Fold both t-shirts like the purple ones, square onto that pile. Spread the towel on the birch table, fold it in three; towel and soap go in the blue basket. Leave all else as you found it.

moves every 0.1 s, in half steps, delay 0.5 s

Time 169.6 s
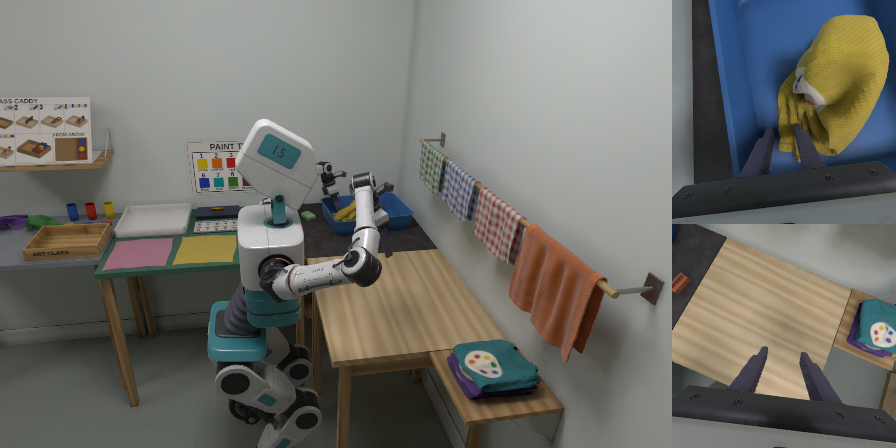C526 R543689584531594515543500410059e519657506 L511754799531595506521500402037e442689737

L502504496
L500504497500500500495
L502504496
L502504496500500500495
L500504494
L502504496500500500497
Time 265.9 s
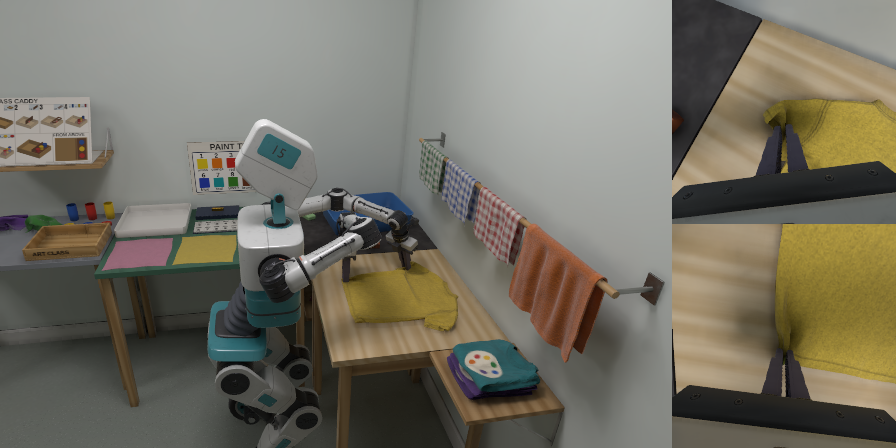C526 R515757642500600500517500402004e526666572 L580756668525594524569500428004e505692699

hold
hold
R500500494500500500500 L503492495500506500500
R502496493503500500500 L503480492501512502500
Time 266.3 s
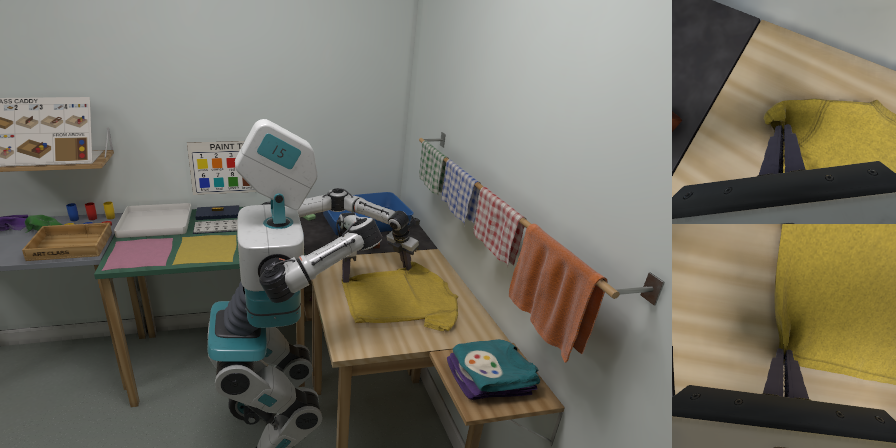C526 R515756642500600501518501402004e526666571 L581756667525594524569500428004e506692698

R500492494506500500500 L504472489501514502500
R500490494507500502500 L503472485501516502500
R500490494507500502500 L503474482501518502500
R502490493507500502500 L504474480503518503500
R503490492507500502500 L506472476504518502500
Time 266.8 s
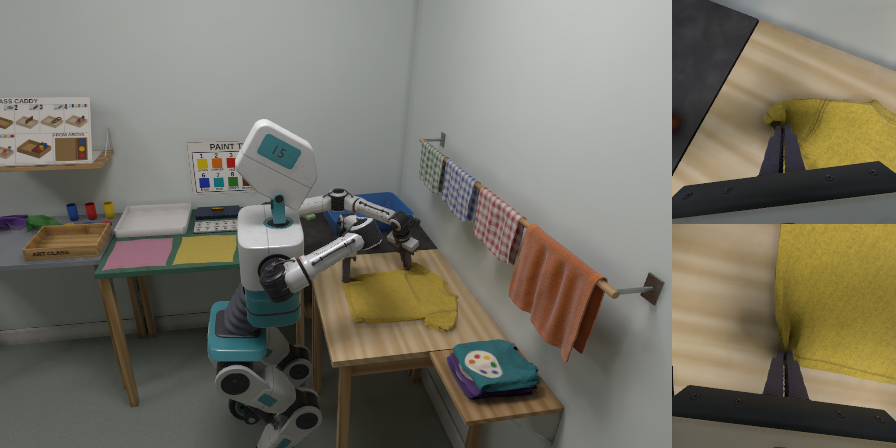C526 R515756641500600501518501402004e527666570 L582755667525594524568500427004e506692698

R502490490507500502500 L507474471503518500500
R501490489510500502500 L507476468501520502500
R501492486510500502500 L507476468503522503500
R503492485510500502500 L507480462504522502500
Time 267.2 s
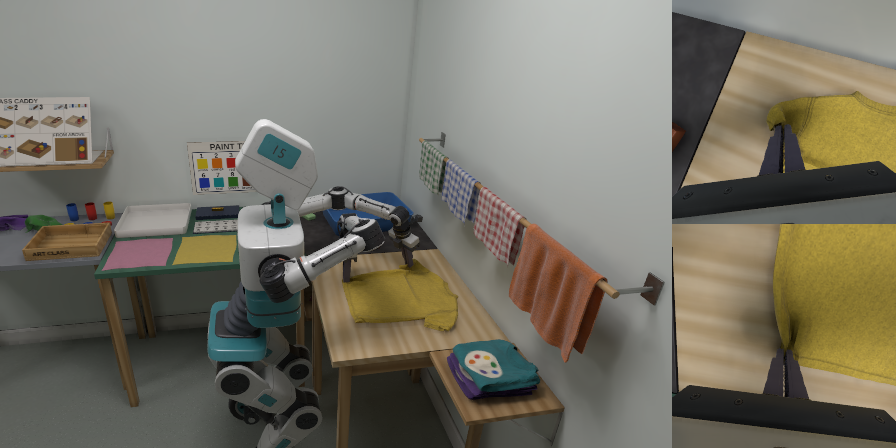C526 R515755640499600506518506402004e528665565 L582749663527594521559502419004e507689697

R503494485508500501500 L508484459503522500500e510482475
R504494483507500502500 L508486457503522500500e509486477
R504496483508500503500 L509490455503522500500e512494471
R504498483510500502500 L508498454503522500500e511498472
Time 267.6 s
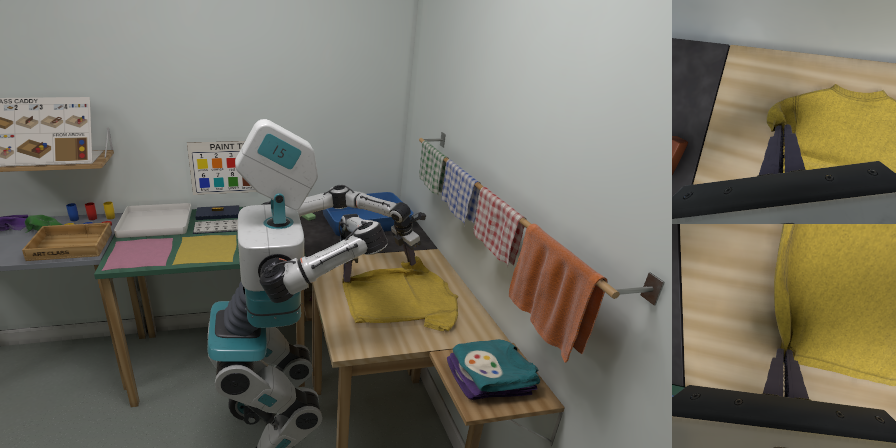C526 R516752638498599512518512402004e530664559 L584743657529594519546504411004e508686694

R503500482510500502500 L509502455503522500500
R503500485510500502500 L508504457504524499500
R503502485510500502500e501500465 L508510457504524499500
R503502485510500502500 L506516461503522500500
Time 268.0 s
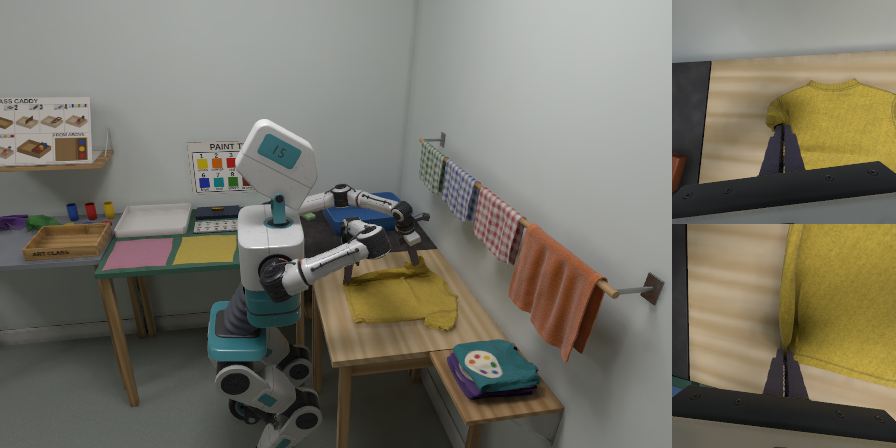C526 R516751634497598519518519403004e531663550 L585739649531594517530507405004e510683688

R502504487508500501500 L507518465503520500500
R502506487507500502500 L506520466503520500500
R501506489508500503500 L504522471503520500500
R501506492510500502500 L505524475503520500500
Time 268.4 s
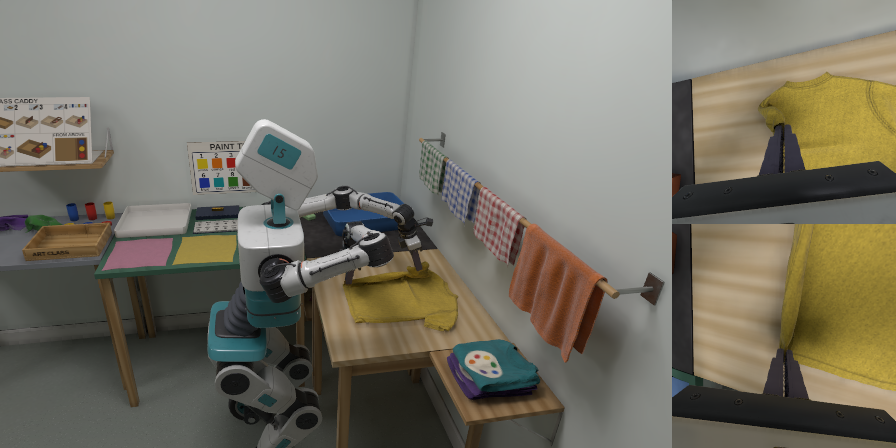C526 R517750630495596526517526405004e532665542 L587739639533593514513510401004e512683683

R502506493508500501500 L505524478502518499500
R502508493506500500500 L503524485503516497500
R500508494506500500500 L501524486503516497500
R499506496507500502500 L501522489503514500500
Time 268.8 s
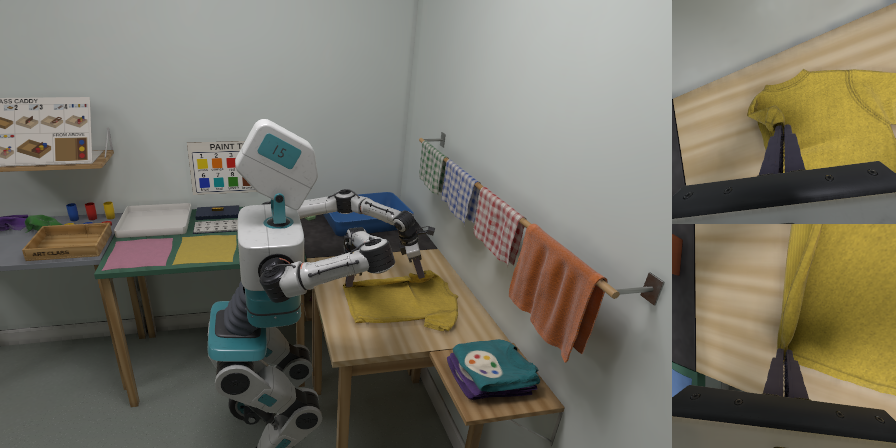C526 R518751627494594532517533407004e533666534 L588743630535593511497513401004e514685678

R502506496 L501518492501512502500
R502504499503500500500 L500512494500508500500
hold
L500500500
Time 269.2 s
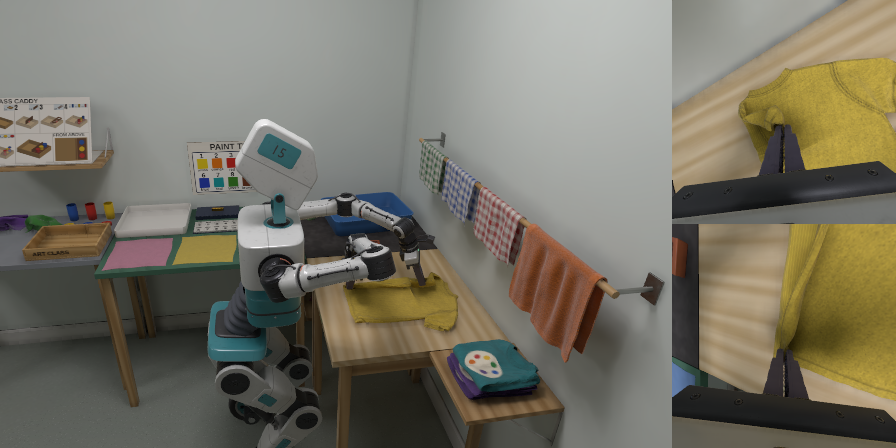C526 R518753626493592538517539409004e533669529 L589748626537593508484515403004e514688676

hold
hold
hold
hold
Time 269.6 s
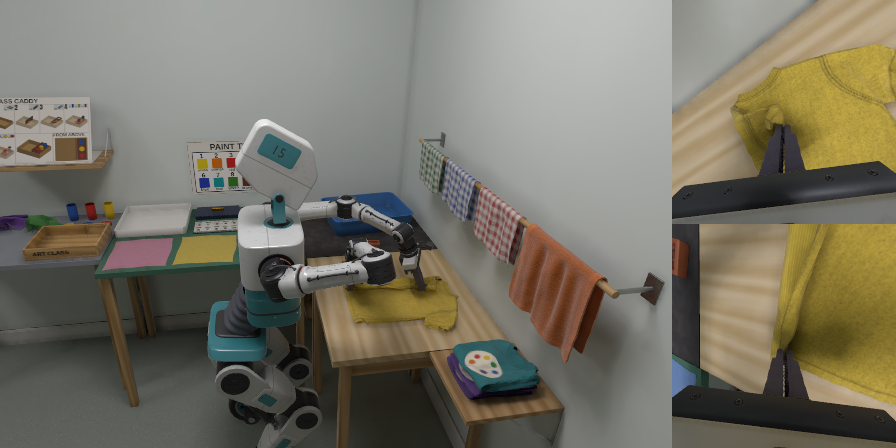C526 R518754625492591541517542411004e533670526 L589752624537593506475516405004e514691676

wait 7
R500500497492500499510 L500502497496502501508
R502500493482500497518 L498502494490504503520
R502502490475500495500 L496502493485506505500
R502502487472500495522 L495502488484506506528
R503502485472500495500 L496502483485506505500
R503502482475500495500 L494502481487504503504
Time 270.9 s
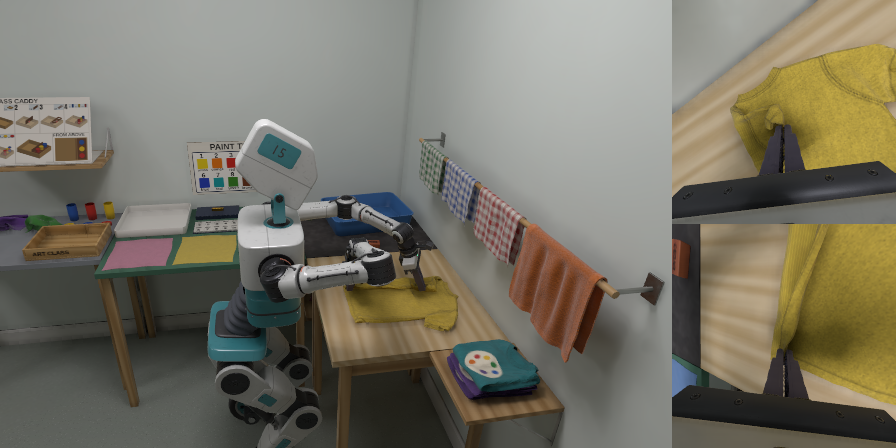C526 R518754625493591541516541410004e533670526 L589752623537593505475516405004e514691676

R505504478476500494500 L492502478
R506504474478500495500e497490518 L489502472e502494487
R505502472482500497500e491484521 L490500467
R505500472485500497500 L491500468
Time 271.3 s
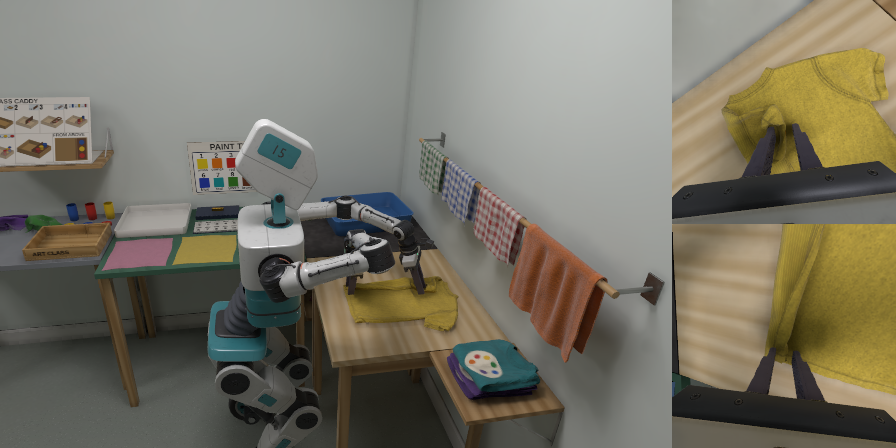C526 R518754623496597523518523404030e533666535 L588753621534594494470505405032e514693679

R505498472 L490500469
R505496469 L488496468
R505486469 L488484468
R505472469 L491470474
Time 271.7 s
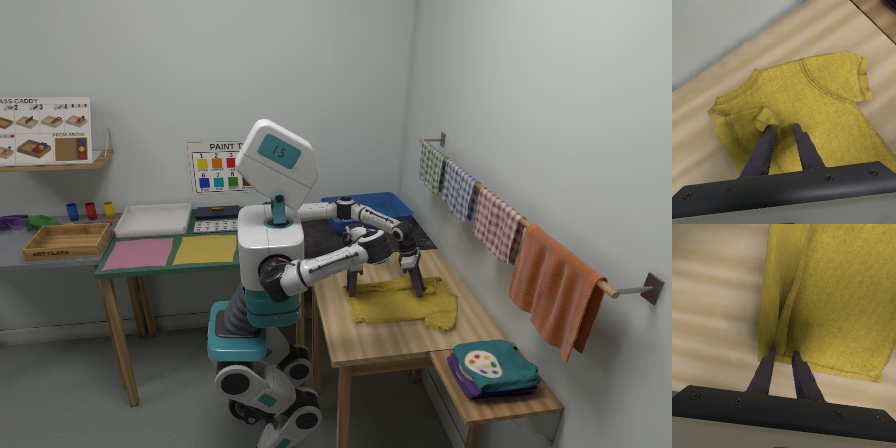C526 R519755617499600506518506402030e531663543 L587753616533594489469500405036e514693679

R507454468 L494454481
R505448469 L495446485
R503466482 L496466493
R500488494 L499488498
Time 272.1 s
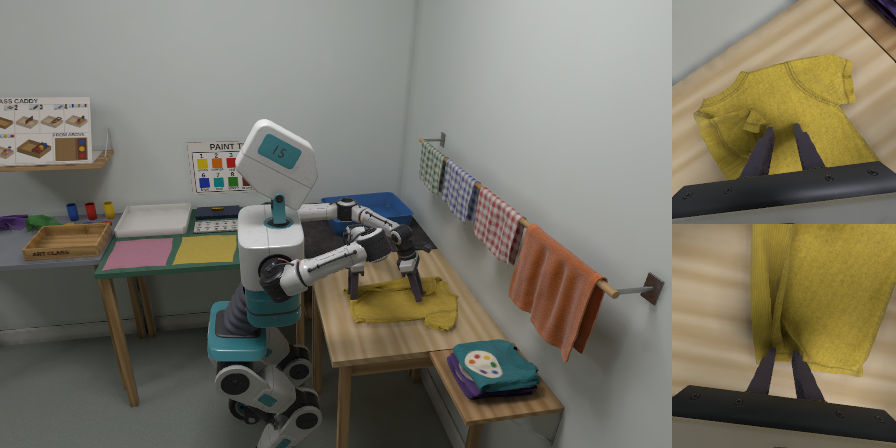C526 R521754611500600501518501402030e530660542 L584753609533594490469500405036e515693675

hold
hold
hold
R498502513 L508494512500502503497
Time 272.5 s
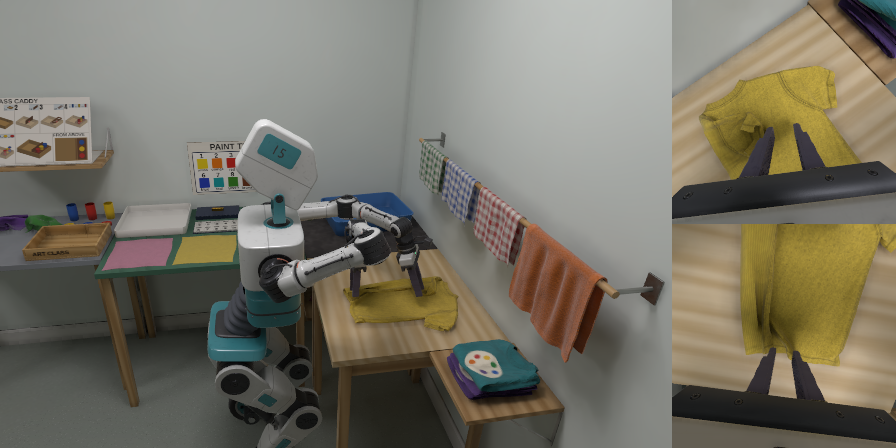C526 R522744604500600501518501402030e528657532 L583743605533594489469500405036e515688671

R495502525500500500497 L517488523501502504500
R493504535 L522486532502500506500
R494506536e499496543 L521486534504500507490
R494510536500500500497 L522488539504500507500
R496512535500500500497 L524490543504498507494
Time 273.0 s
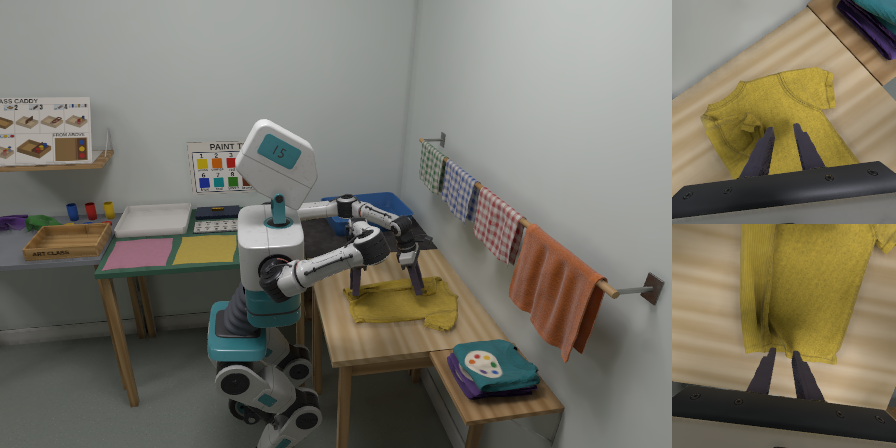C526 R522744604500600500518501402030e528656531 L583742605533594489469500405036e515688671

R495514531 L522496547502498509500
R497516524 L519502547501500507493
R497518515 L518510545502500506500
R498520507 L518516545504500505500
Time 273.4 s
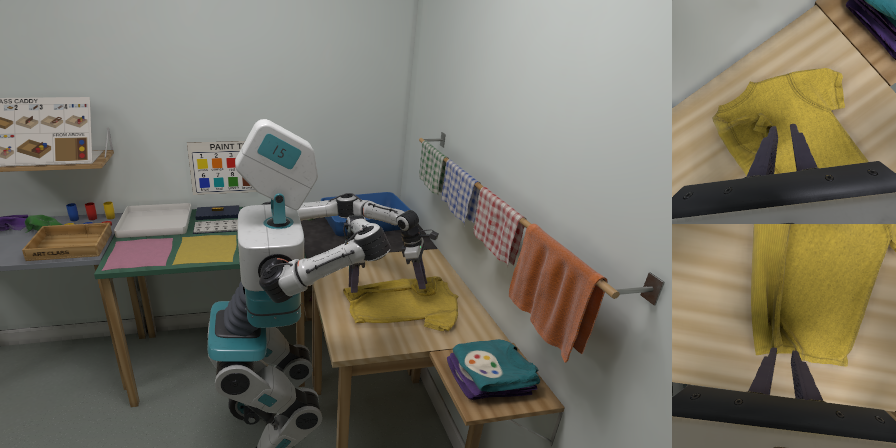C526 R521745611500600500518500402027e528656539 L587740611528596491468500405023e515686670

R500522503 L514520544504500505500
R500526500500500500497 L511522541502500506491
R500526500500500500497 L509524535
R500522500 L505522527501500502500
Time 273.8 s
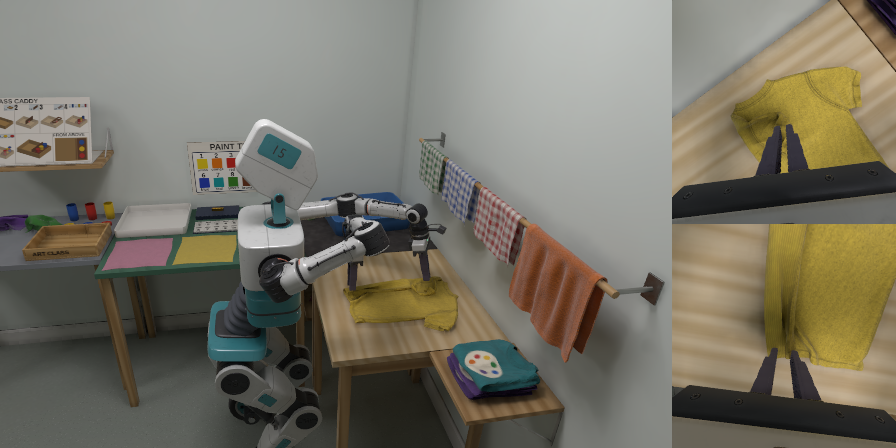C526 R520748617500600500518500402024e529658547 L592738621522597492469499405010e515685668

R500512500 L501512517501500502500
hold
hold
hold
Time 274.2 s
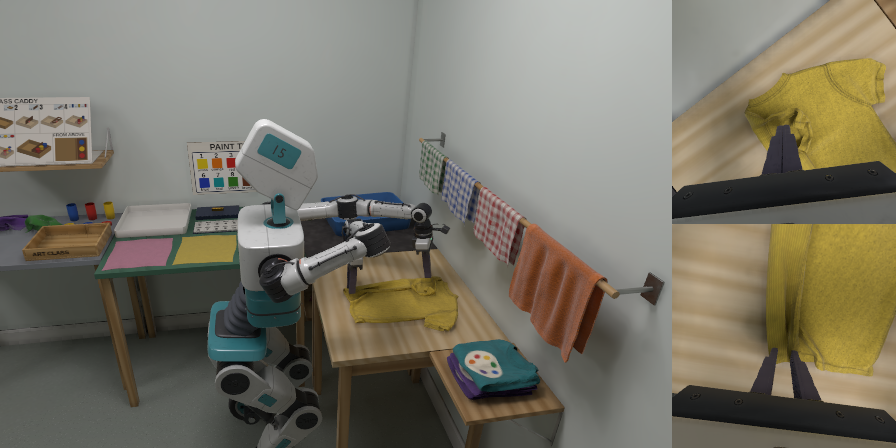C526 R519753618500600500518500402024e530660548 L595743631518598494469500405000e516687667

hold
R500502503500500500504 L497514500e499500508
R498502507500500500506 L494530500
R499502508 L493536501
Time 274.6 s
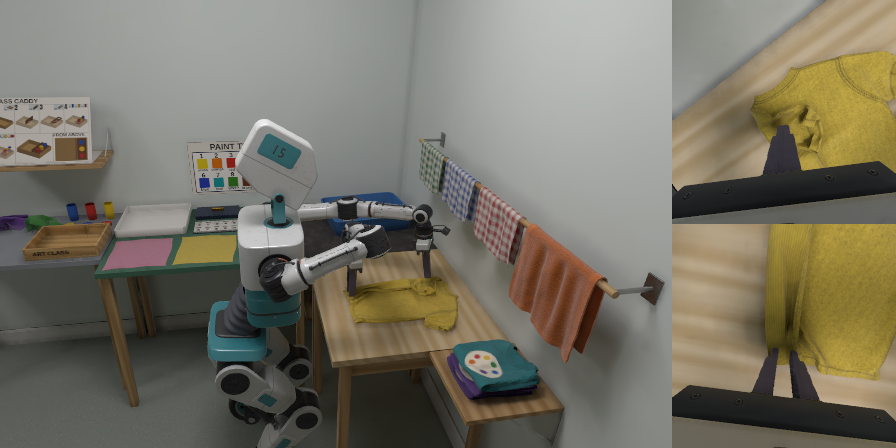C526 R519755619500600500518500402021e530662549 L595746634516598494468500405000e516688668

R499502508500500500508 L490532498
R498502510 L490520488
R497502508 L489506475
R497502508 L488500471
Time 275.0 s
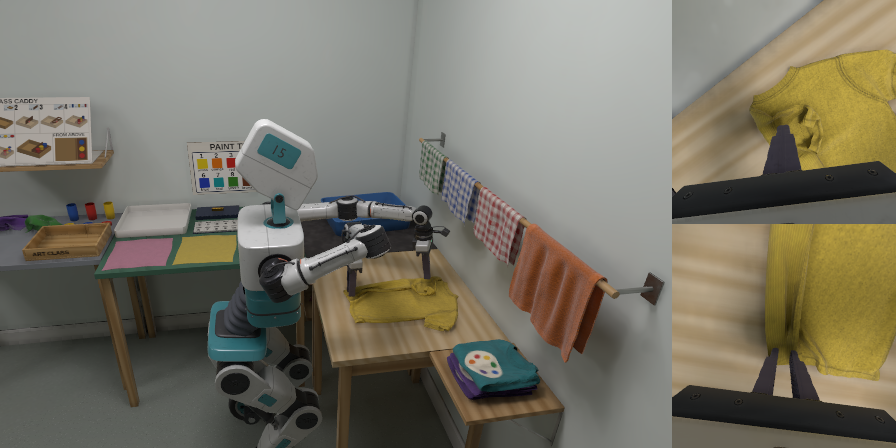C526 R519755619500600500518500402021e530661549 L595748634517598495468500405000e516688668

R497502508500500500503 L488500471
R499502508 L488500471
R499502508 L489500472
R498502510 L489502472
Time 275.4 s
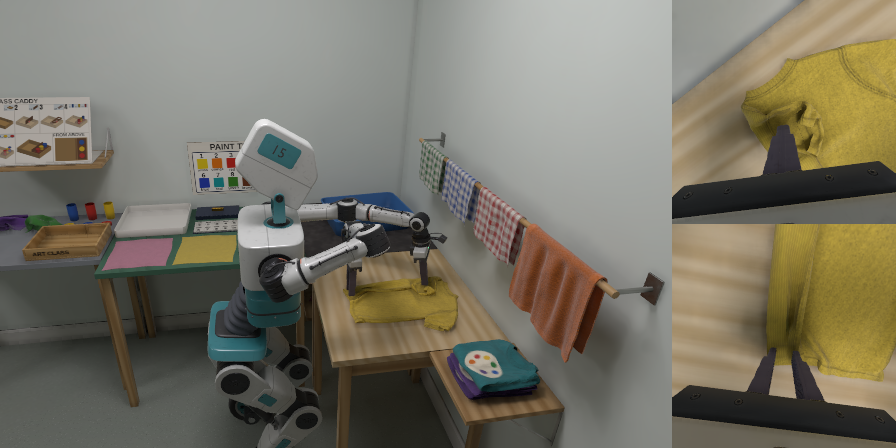C526 R519756621500600500518500402029e530662551 L593753632517598495469500405000e515692671

R497502508 L489502472
R497502508 L488500471
R498502510501500502503 L488500471
L488500471
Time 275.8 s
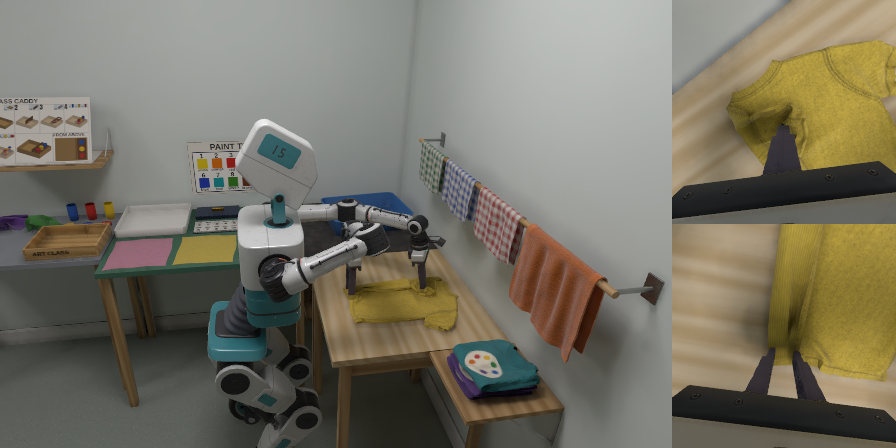C526 R519756622500600500518500402032e530662553 L590753626517598495468500405000e516692670

R500500503 L489500472
R498492501 L489500472
R500482500500500500503 L488502471
R502468496500500500497e497496497 L487502472e501492489
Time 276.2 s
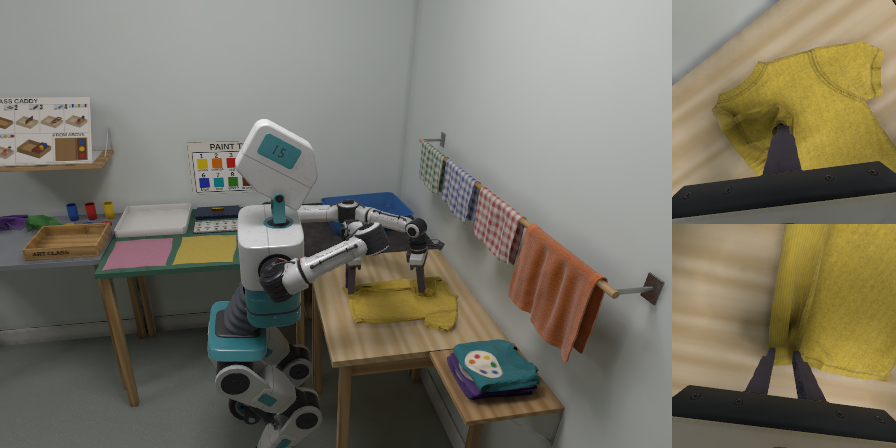C526 R518756624500600500518500402032e530662555 L588753619517598495468500405000e516692668

R502458490e490474482 L488498473500500500510
R505456475 L492486478
R508458459 L494476484500500500520
R510470450 L497464490
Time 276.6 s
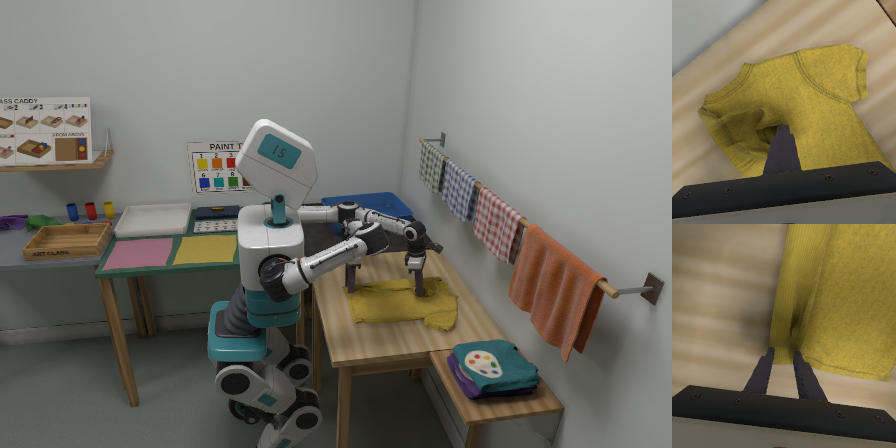C526 R518754625500600500518500402035e530662555 L585753613517598495468500405000e516692665

R508482448 L496456493
R504492468 L499468496
R502498490500500500503
hold
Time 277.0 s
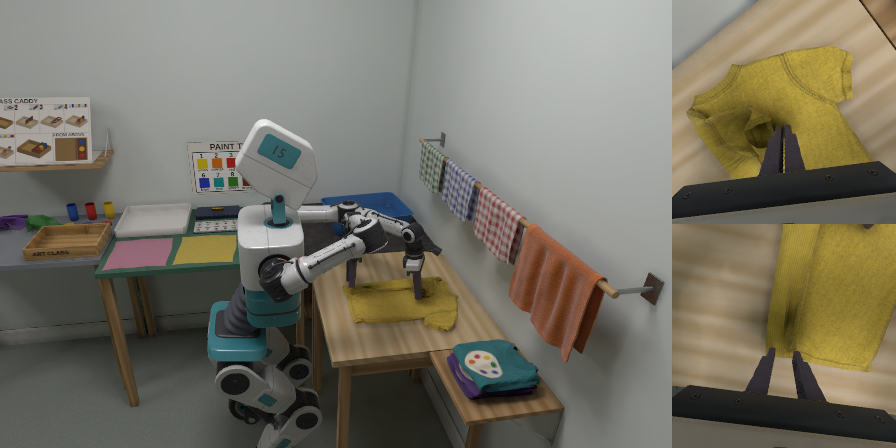C526 R519745621500600500518500402032e528658550 L583751608517598495468500405015e516691663

hold
hold
hold
L506498508499506498500
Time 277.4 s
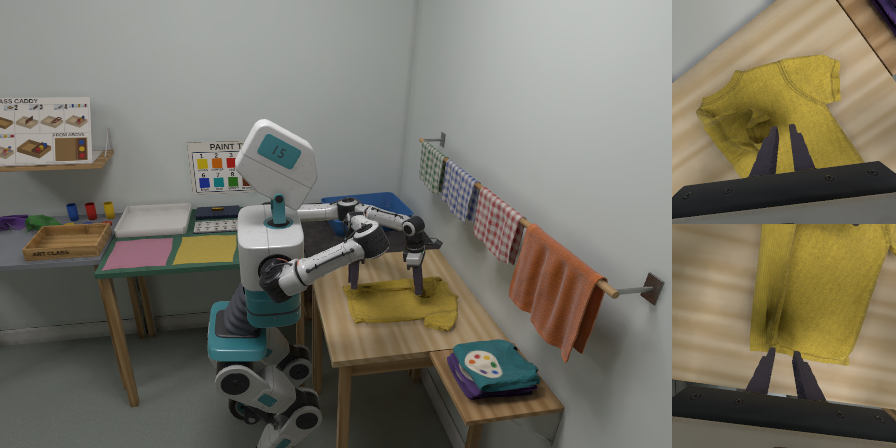C526 R520742612500600501518501402032e528656540 L582744606517598495469500405020e516687661

L513496515497514497500
L518496521496520495500
L519494523496522493503
L522492526495524491500
L522494529494526492504
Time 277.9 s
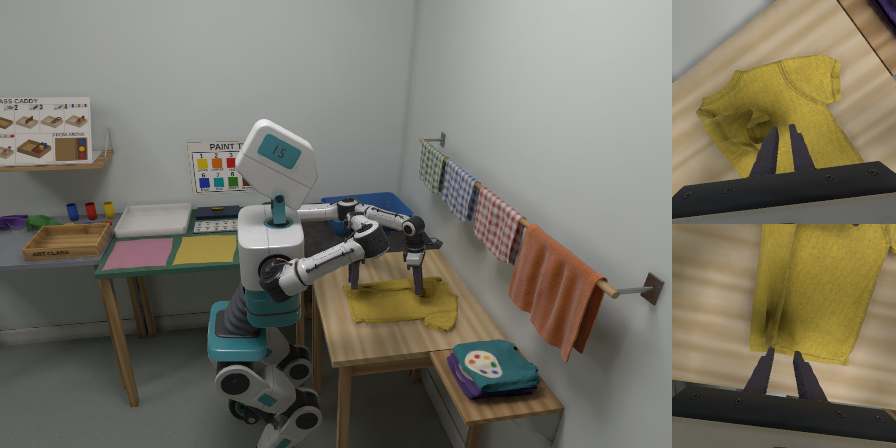C526 R521742612500600500518501402035e528656540 L582745607517598495469500405020e516687661

L525494529494528492500
L523492527495528491500
L522492526496524493500
L521494524496522493500
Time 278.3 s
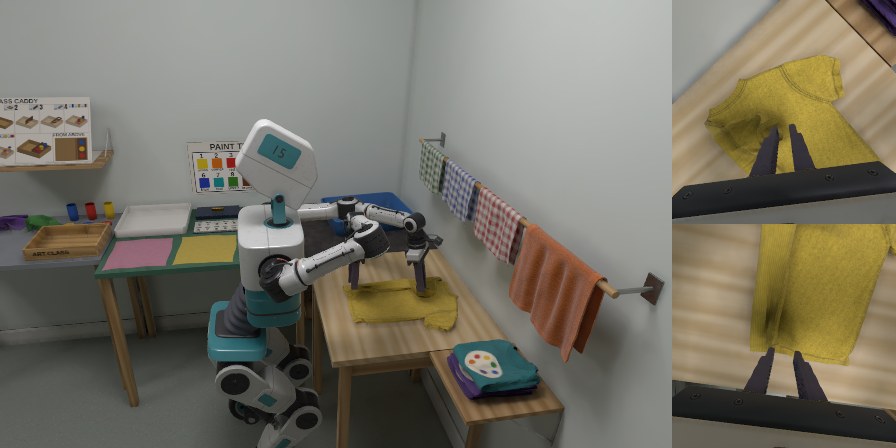C526 R521742612500600500518500402035e528656540 L586743611519598490456499410020e516688665

L518494521498520494500
L513496518496516495503
L508498509497510497500
hold
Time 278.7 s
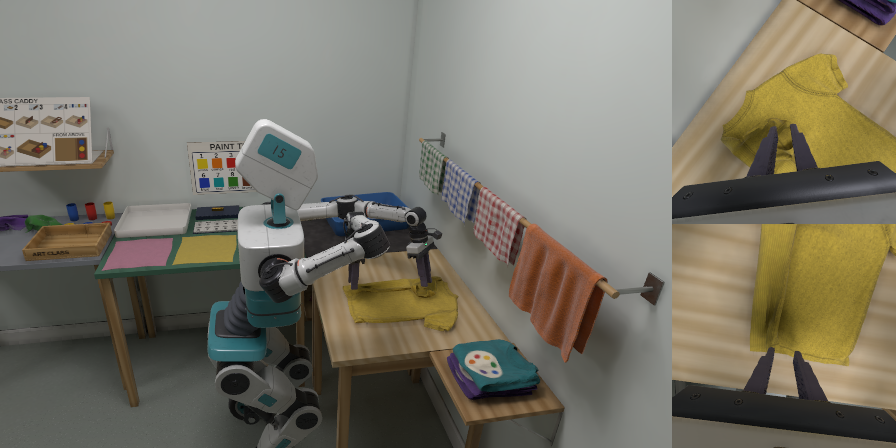C526 R521742612500600500518501402035e528656540 L591742617522596481438499422024e515689672

hold
hold
hold
hold
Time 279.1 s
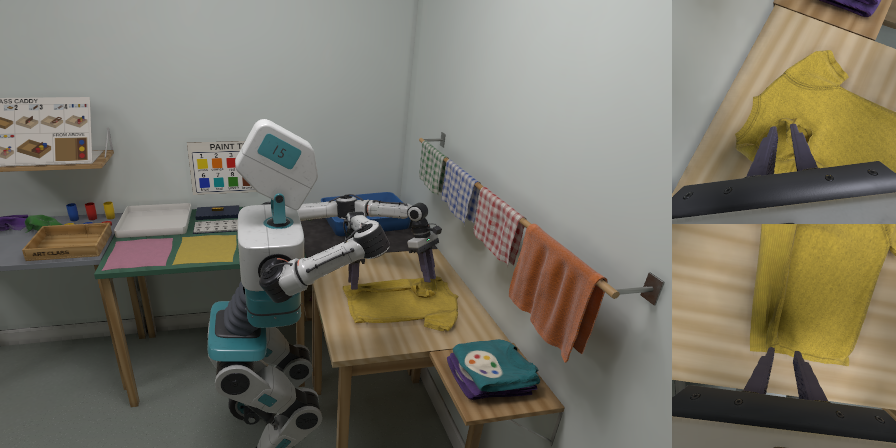C526 R521742612500600500518501402035e528656540 L595741622523594475427500432024e515690675

L494502502501492502500
L488506505501484502500
L484508506501478502500e498496520
L484512506503474503500e496494517
L484514506502472506500
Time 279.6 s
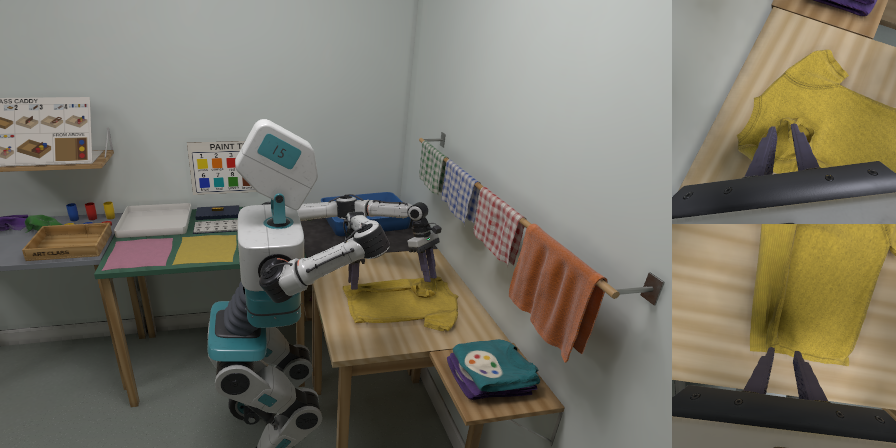C526 R521742612500600500518500402035e528656540 L595741622523594474426500433027e515690675

L485516507502470506497
L488518508503470503500
L490518506503470503500
L494520502501476504500
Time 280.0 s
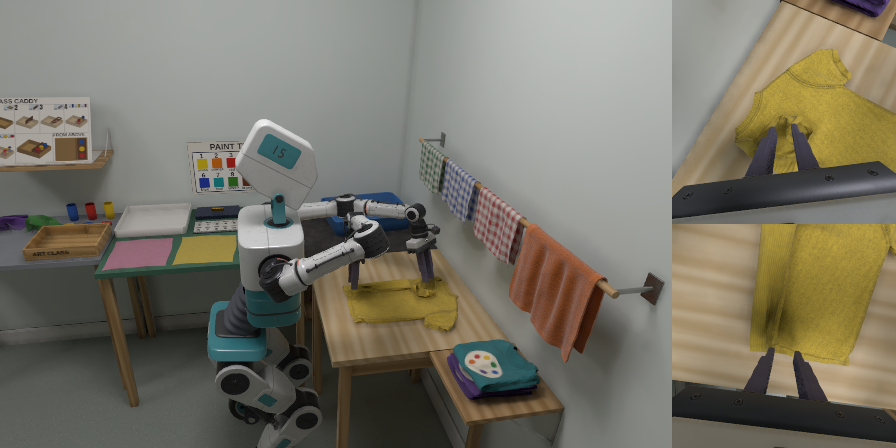C526 R521742612500600500518500402035e528656540 L593742623525594478433500426027e514690678

L497520500503486503500
L500520500501494502500
L500520500
L500520500
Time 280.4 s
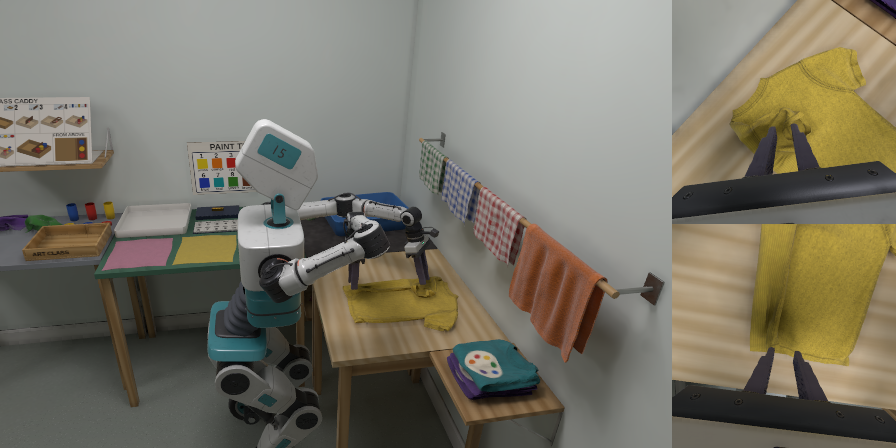C526 R520742612500600500518500402035e528656540 L590745624526595486452500412026e514690680

L500516500
hold
L500502500
hold
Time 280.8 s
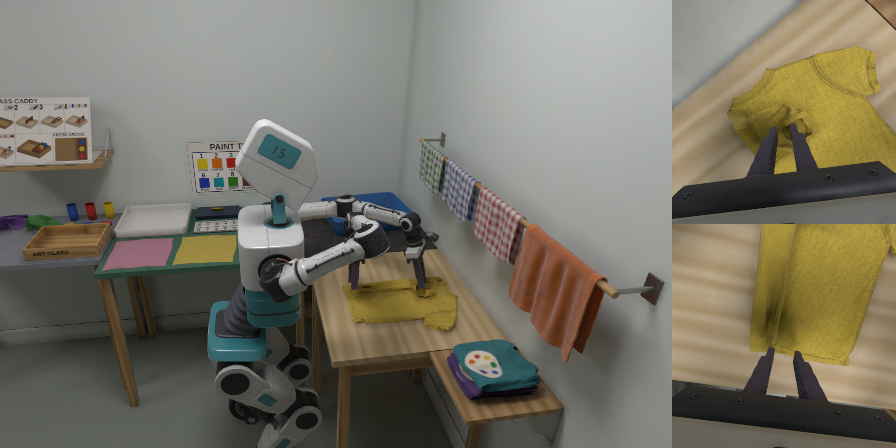C526 R521742612500600500518500402035e528656540 L589749625526596490463500407024e514692679

hold
L500500500500500500494
hold
hold
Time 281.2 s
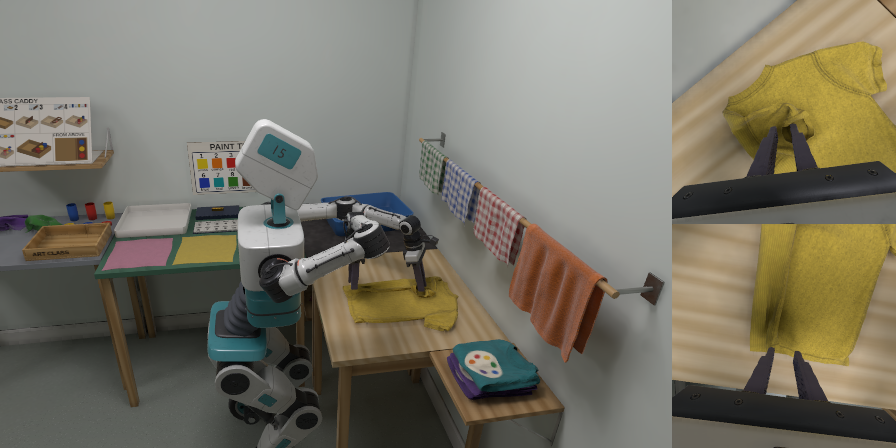C526 R521742612500600500518500402035e528656540 L589753625526596490463500407024e514693679

hold
L500500500500500500494
L497500497
L498500494500500500496
L498500494
L496500493500500500495
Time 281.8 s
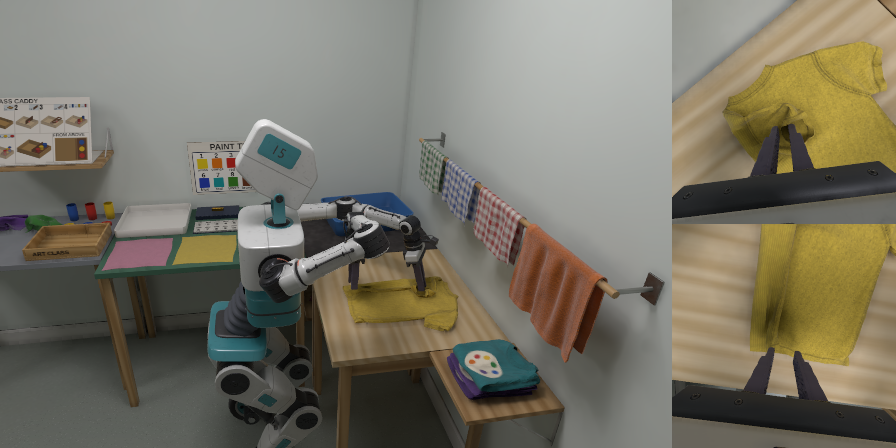C526 R521742612500600500518500402035e528656540 L589753625526596490463500407018e514694679

L496500493
L498500494
L499500496
hold
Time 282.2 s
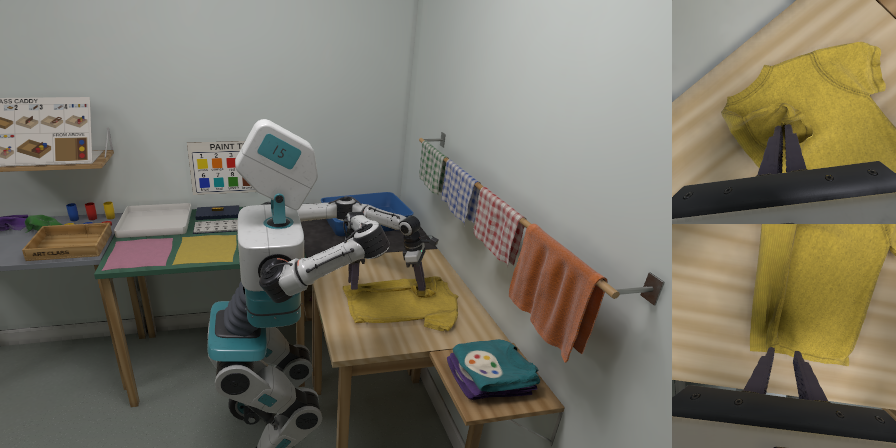C526 R520742612500600500518500402035e528656540 L589753624526596490463500407006e514694679

hold
hold
hold
L499496498506498498500
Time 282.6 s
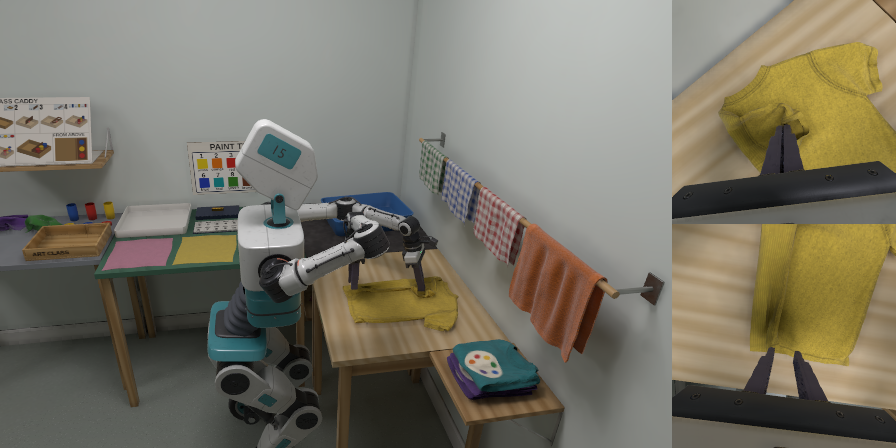C526 R521742612500600500518500402035e528656540 L588753623526596490463500407002e514694678

L499492496513496494500
L496490493518496493500
L494488492520494493500
L492488491522492492500
L491492489523492491500
L491494489522494492500e503480463
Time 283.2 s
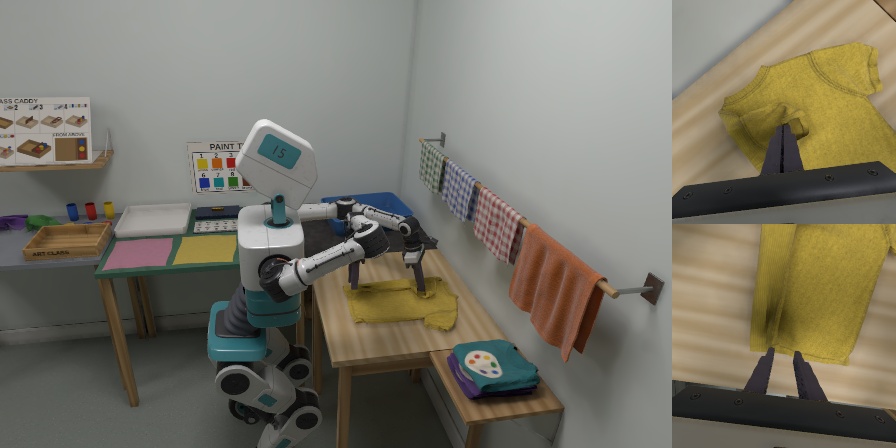C526 R521742612500600500518500402035e528656540 L588752622527596492464502407002e514693678

L494498492513496494500
hold
L500500500
L500500500
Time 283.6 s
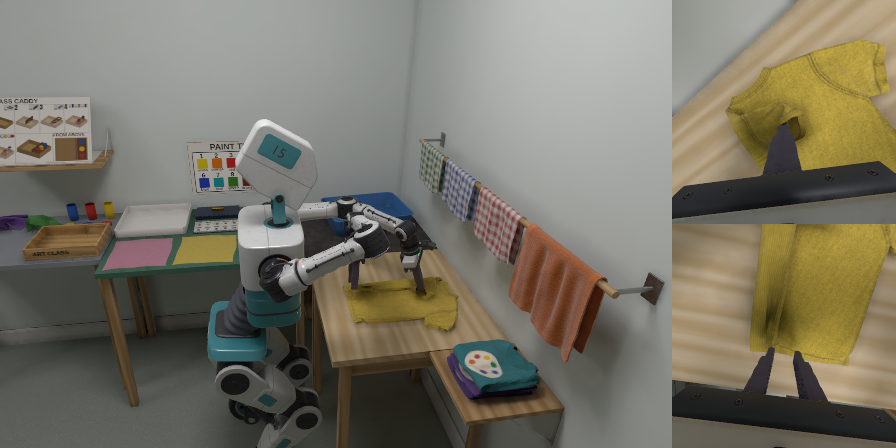C526 R521742612500600500518500402035e528656540 L587750621532594507469518407000e515689672

R503498485 L501502504495498504500
R507496468500502497500 L505502509491498511500
R512494456500504497500 L508502512485498516500
R513492450500506497500 L506504513480496520500
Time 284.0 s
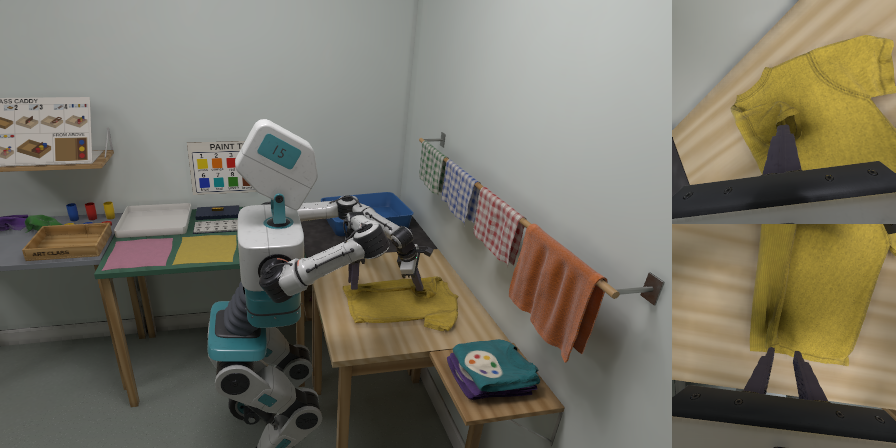C526 R520742612500600500518500402035e528656540 L586749619536591518473529408000e516687667

R515492443500506497500 L502506512478494521500
R516492439500504497500e484496438 L500506506480496522500
R518492438500504497500 L500506503483496517500
R521492438499506496500 L500506500491498511500
